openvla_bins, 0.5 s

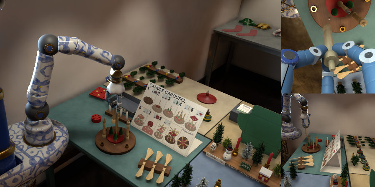R -135 64 1645, -9 85 51, 99 4 10, 7, tips 0 -9 144, 13 8 146, -9 5 145. Base. Camera 1937, 9 -86 -51

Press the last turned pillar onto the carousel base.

127 196 162 126 141 137 76 128 128 128 128 127 127 128 128 128 128 128 128
